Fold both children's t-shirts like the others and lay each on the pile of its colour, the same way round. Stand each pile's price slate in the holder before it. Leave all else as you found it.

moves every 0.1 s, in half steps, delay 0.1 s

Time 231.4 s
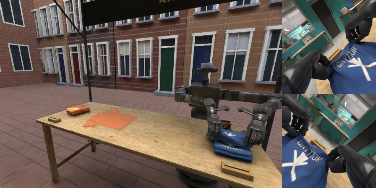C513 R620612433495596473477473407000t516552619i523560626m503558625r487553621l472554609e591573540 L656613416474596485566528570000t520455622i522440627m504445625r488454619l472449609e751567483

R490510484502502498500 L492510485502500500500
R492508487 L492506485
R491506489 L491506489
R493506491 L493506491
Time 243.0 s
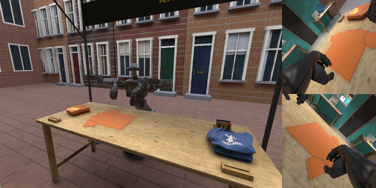C513 R422600621499600494480494402025t515528624i521567625m504569625r487569622l472571609e358556687 L483590571496600497581505558025t515472624i521433625m504431625r488431622l472429610e578555614

R500498502
hold
R497504504 L499506504
R497516504 L497522504
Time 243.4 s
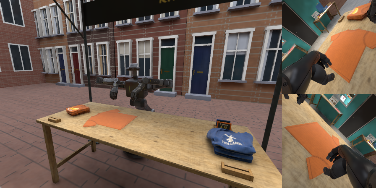C513 R422601621499600495480495402027t515526624i521568625m504569626r487569622l472571609e358556687 L483591571496600497581505558027t515474624i521432625m504432625r488431622l472429610e578555614

R499530504 L497538504
R499538504502500500500e496514497 L498550502500502500500
R497542506e498516498 L500558502
R497548508e498520498 L500564502
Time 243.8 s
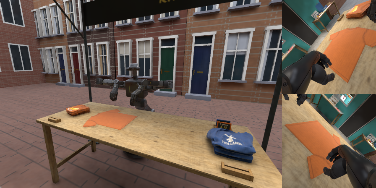C513 R422608621499600496480496402027t515526624i521568625m504569626r487569622l472571609e357559686 L483601571496600497582505558027t515474624i521432625m504432625r488431622l472429610e579559613

R497552508 L497566504
R497552506 L497570504
R497552506 L498570502
R497552508 L498566502e493514493
